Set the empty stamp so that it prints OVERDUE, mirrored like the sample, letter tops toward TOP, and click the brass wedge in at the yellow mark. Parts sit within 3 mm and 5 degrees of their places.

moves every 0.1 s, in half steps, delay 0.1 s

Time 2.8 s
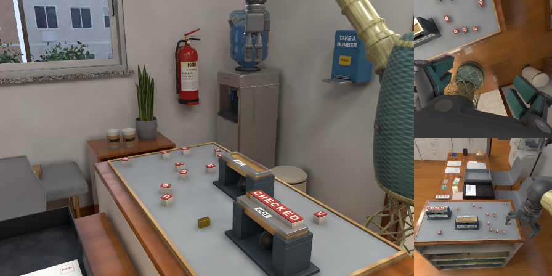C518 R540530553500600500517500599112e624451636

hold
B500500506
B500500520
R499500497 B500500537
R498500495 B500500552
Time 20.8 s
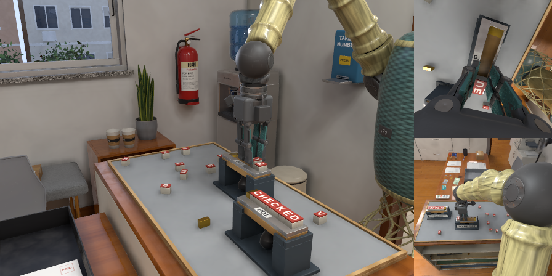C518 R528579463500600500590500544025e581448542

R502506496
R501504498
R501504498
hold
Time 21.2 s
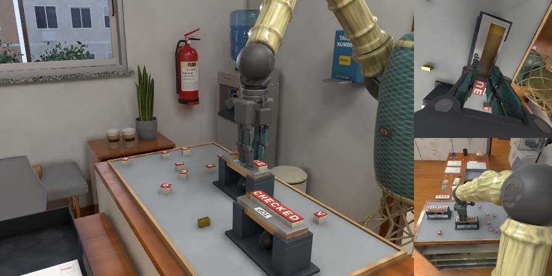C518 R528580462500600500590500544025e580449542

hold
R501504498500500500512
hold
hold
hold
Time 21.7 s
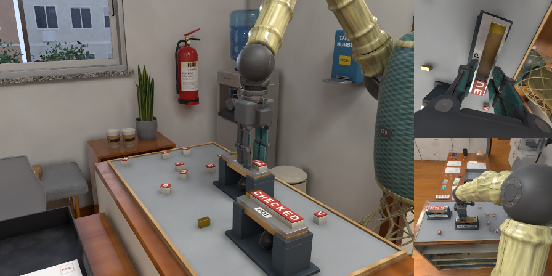C518 R528581462500600500590500544037e580449541

R501488503500498500500
R501466507500494500500
R496460529500474500500
R490474567500442500500e478504599
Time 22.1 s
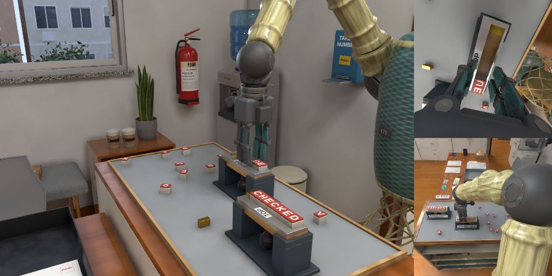C518 R528576463500600500587500549037e581447546

R485494594500420500509e461520628
R481506601498414499500e460530633
R485514598500414500500e463538627
R487518595502414501500e468544623
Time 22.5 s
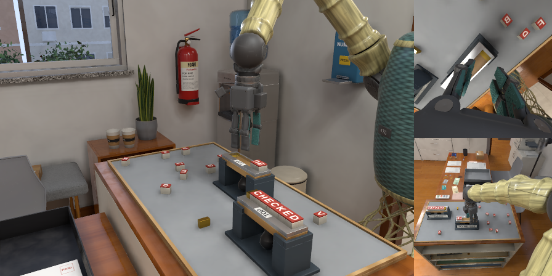C518 R525575483500600499546501589046e573453575

R485526598503412499500e471552620
R484538600501414498500e474560615
R487548595500416500500e478562608
R487554586500422500500e481562594
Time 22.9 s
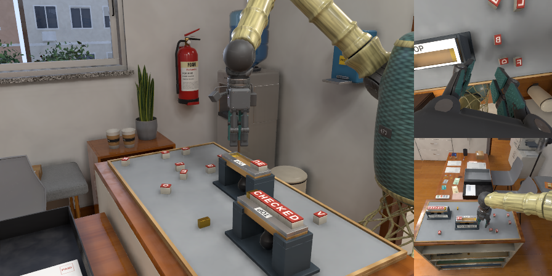C518 R522582505500600499482501598046e567466601

R491552565502440501500e485552564
R494542537502466501500
R500526513502484501500
R501512503
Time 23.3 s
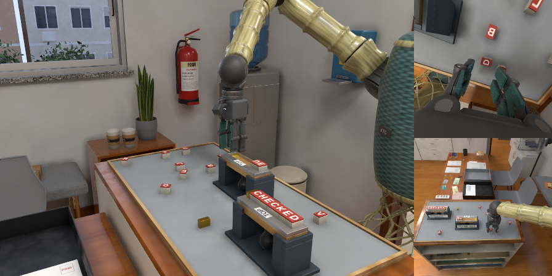C518 R520592517500600499447501585046e565474610

R500506500
hold
hold
R501500498
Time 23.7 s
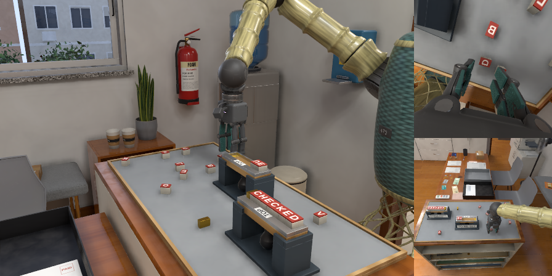C518 R520593517500600500446500584046e564474610

hold
hold
R500500500500500500491
hold
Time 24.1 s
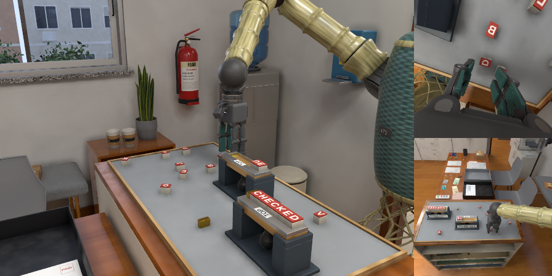C518 R520594517500600500446500584046e564474610

hold
hold
R501500498
R501504498
R501508498
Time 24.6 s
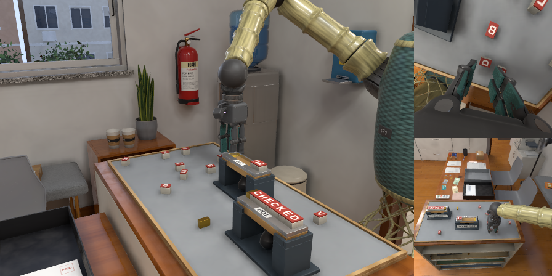C518 R520594517500600500446500584037e564474610

R501516498
R501524498
R499526497500502500500e488514498
R499522497e489514499
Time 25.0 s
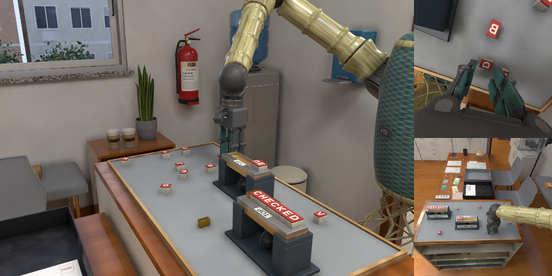C518 R520598517500600500446500584037e563475608

R500514500e494508499
R502508501e496504498
Re498500499
hold
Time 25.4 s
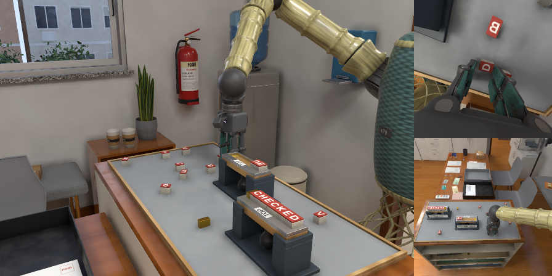C518 R520601517500600500447500585037e561477608

hold
R501500498500500500463
hold
hold
hold
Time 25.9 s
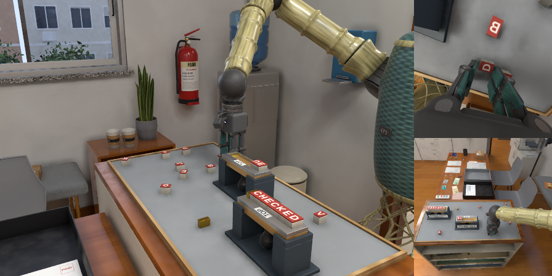C518 R520601517500600500447500585025e561477608

hold
hold
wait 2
R500478496500496500500
R501454489500488500500
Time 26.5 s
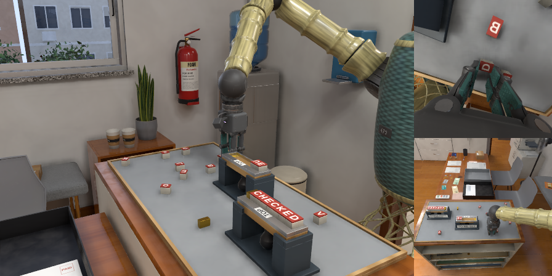C518 R520601517500600500446500584025e561477608

R504430466500470500500
R504418444500452500500e503492490
R506416427501436498500e492498480
R508424419501428498500e484502467
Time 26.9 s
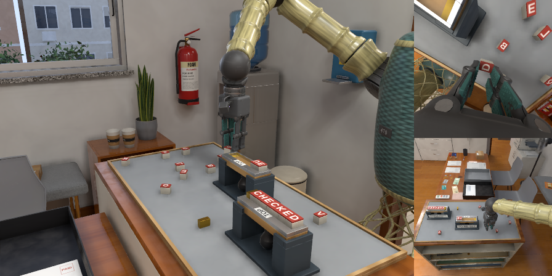C518 R521582506500600500421500561025e563474606

R509440412500424500500e477508457
R509458410498420499500e469516450
R508474407498418499500e463524445
R509482410500420500500e462528442
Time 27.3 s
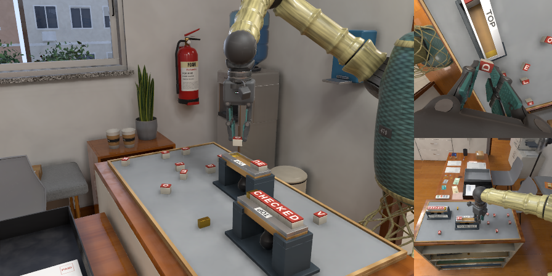C518 R522572489500600500401500514025e559475598

R508490416499426502500e467528442
R507494425497436501500e472524449
R506502449498454499500e478520464
R504508471500474500500e486516479
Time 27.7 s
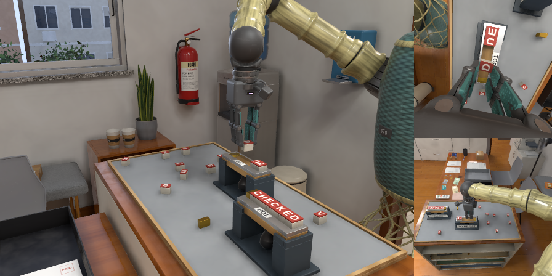C518 R524571471500600500408500460025e550481584

R502518488500490500500
R501522498
R500520500
R500516500
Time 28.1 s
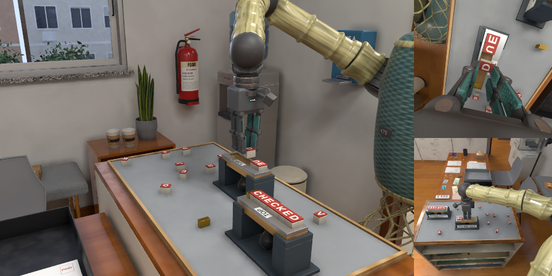C518 R524574470500600500410500456025e549484582

R500510500
R502506501
hold
hold
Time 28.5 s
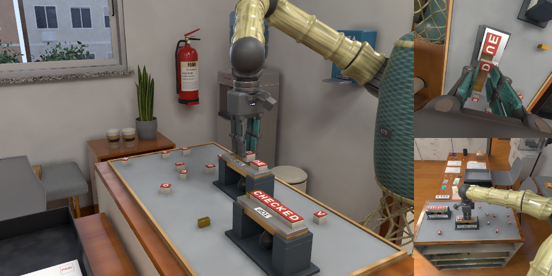C518 R524576470500600500410500456025e548484582

hold
R501502498500498500500
R504506497
R504506497
R505506496
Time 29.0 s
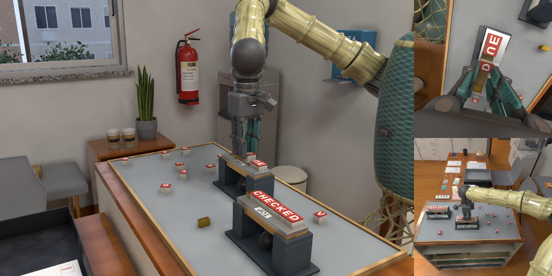C518 R525577469500600500411500455025e548485581

R504508493
R505510491
R505510491
R505510491
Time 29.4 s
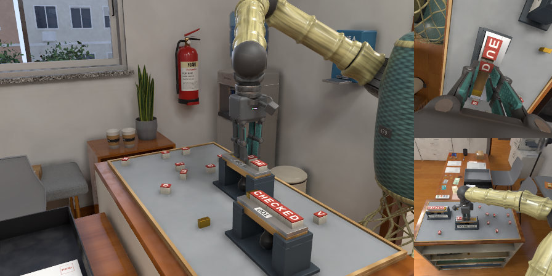C518 R526579468500600500411500455025e548485580

R504506493
R503504495
hold
hold
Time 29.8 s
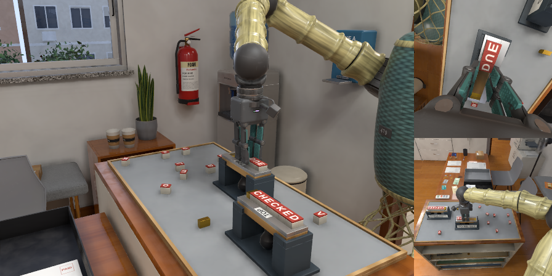C518 R526580467500600500411500455025e547485578

hold
R500504500500500500512
hold
hold
hold
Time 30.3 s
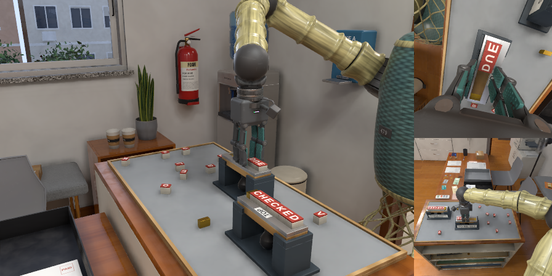C518 R526581467500600500411500455037e547485578

R499486502500498500500
R494468503e504494513
R470468518500492500500e501504525
R434488540500482500500e493522539
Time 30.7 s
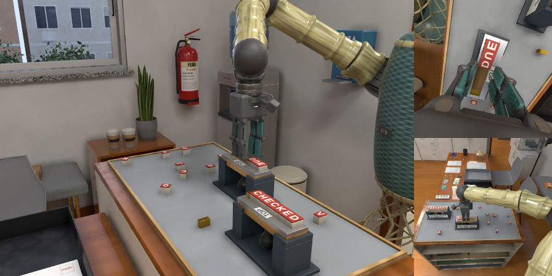C518 R524575468500600500412500452037e548485581

R408508556500474500509e488538545
R402516559500472500500e487542543
R404516558500472500500e487542538
R405516557499472502500e488540532
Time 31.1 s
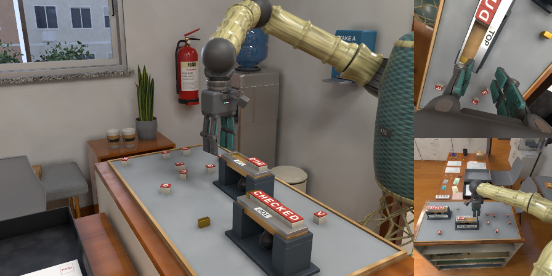C518 R503578481501600499424500436046e545494590

R404518558501472503500e488540528
R404520558502472501500e488542523
R404520558502472501500e489540517
R404520558499472502500e488538514
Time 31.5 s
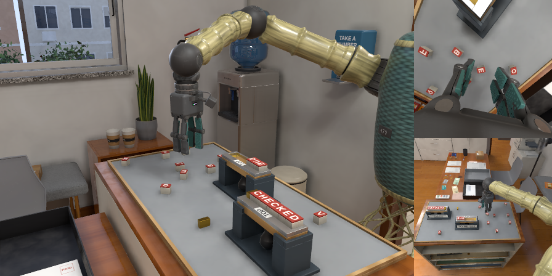C518 R484581492501600500437500422046e543501594

R403518558499472502500e488538510
R404518558501472503500e487538502
R403518558501472503500e487538495
R403518556501474503500e487536491
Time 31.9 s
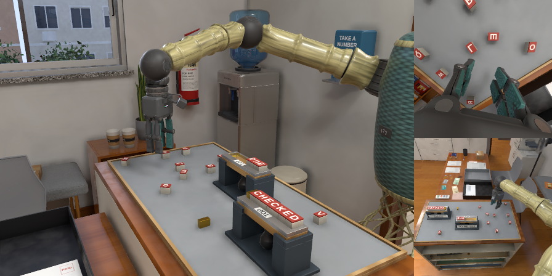C518 R460586507501600499457499410046e539512596

R409520554501474503500e483538485
R415520551501474503500e485536481
R436520537501480503500e487532482
R462518521501490503500e490524488
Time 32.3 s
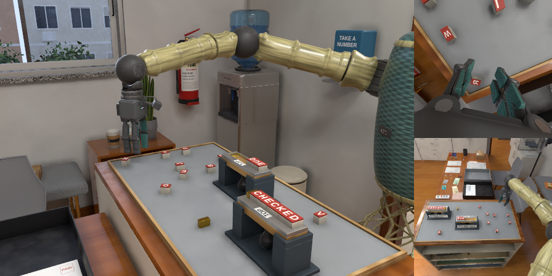C518 R443591518501600499474500403046e536520593

R483514507501496503500e495512493
R496510500e497504496
R499506497500500500500e501500498
hold
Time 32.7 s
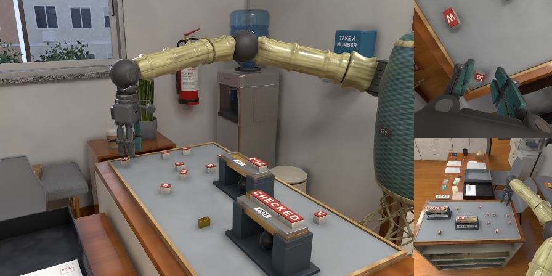C518 R440593519500600500476500403046e535522592

R501500498
R501500498
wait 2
R502512501500500500491
R501524503
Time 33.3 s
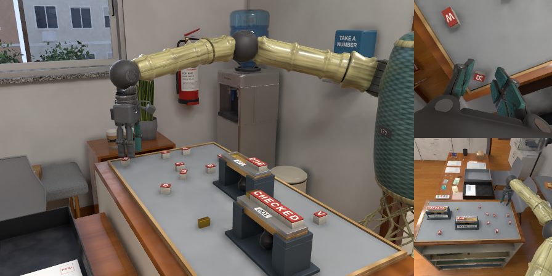C518 R440594519500600499476499403043e535522592

R501530503
R499528502
R500518500
R501508498
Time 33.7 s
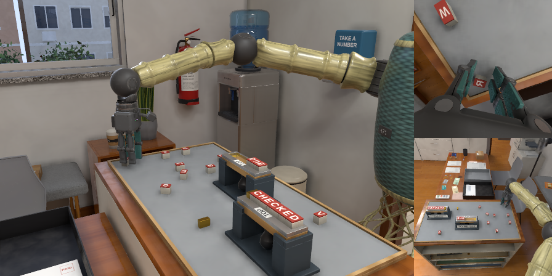C518 R440600520500600499476500403037e535525592

hold
hold
R500498500502500501463
hold
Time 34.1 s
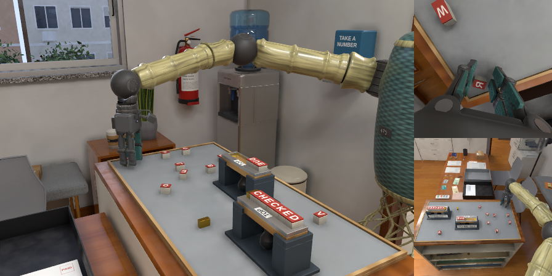C518 R440601520500600500476500403036e535525591

hold
hold
hold
hold
R506480497500510500500
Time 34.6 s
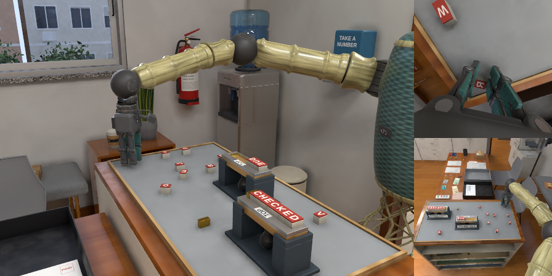C518 R440601520500600500476500403025e535524591

R516460490500522500500e508482511
R535454480500548500500
R554464470500572500500
R560472466500582500500
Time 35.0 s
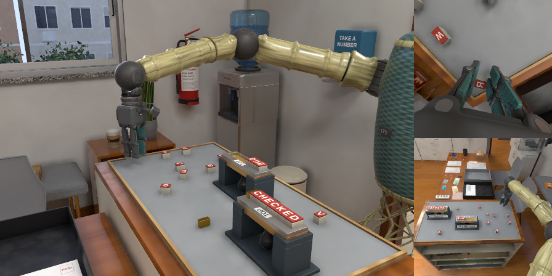C518 R447592516499600500444500417025e537517594

R563476465498586499500e513458509
R563478465498588499500e512462506
R561480464499586497500e515458501
R561480464499584497500e515456497
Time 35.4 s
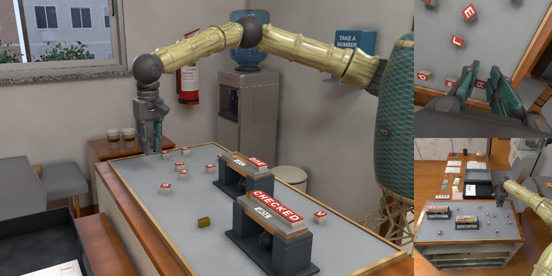C518 R461588508499600500405499467025e540507595

R564478463500586500500e515452492
R563478465500588500500e519448490
R563480465498586499500e519448485
R561480464499586497500e522446484
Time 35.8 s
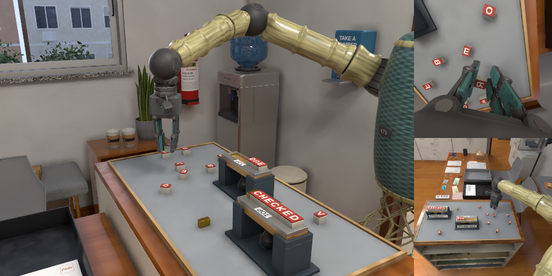C518 R473584501499600500403499523025e544499594

R561478464499586497500e523444478
R562478462500588500500e525442474
R561480464500586500500e525444473
R563480465499586497500e528440467
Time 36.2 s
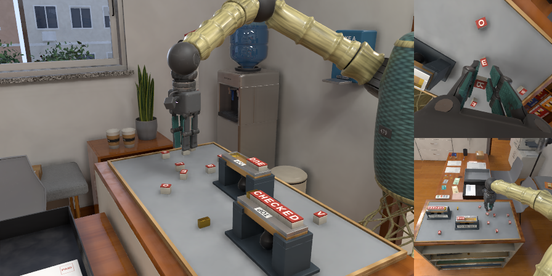C518 R488579492499600500443500582025e550483588

R563480465499586497500e532438465
R561478464500586500500e536438460
R561480464500586500500e539438455
R561482464500586500500e544438451
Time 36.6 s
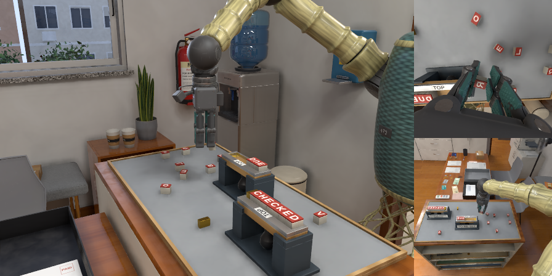C518 R500576486499600500496500600025e556473582

R561482464500586500500e548436446
R561484464498586499500e552438444
R561484464499586497500e555438438
R558488467501580498500e555446438
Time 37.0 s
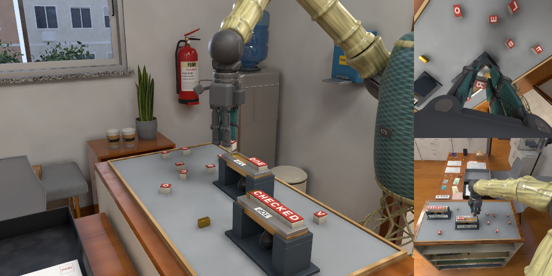C518 R515572477500600500564501577025e570455567

R551492470500570500500e552454444
R535500480500548500500
R519506490498528499500
R508516497498514499500
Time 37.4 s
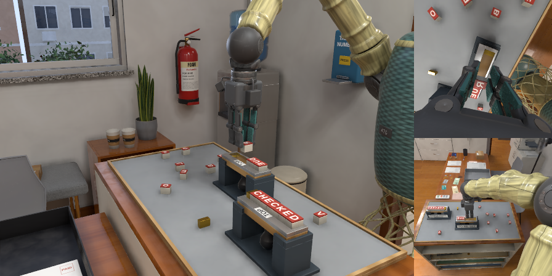C518 R523571473499600500588501548025e577449558

R503524499
R501520498
R500516500
R500510500
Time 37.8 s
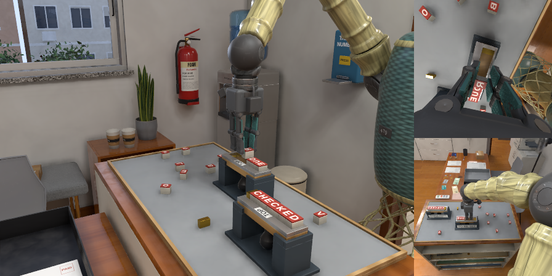C518 R524576472500600499590500545025e577449555

R500504500
hold
hold
R499504497
R500508496503500499500
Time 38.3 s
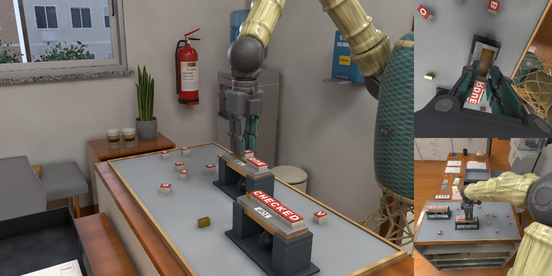C518 R524577472500600499589501545025e577449555

R501512494
R503512495e493508496
R503510495e492506498
R503508495
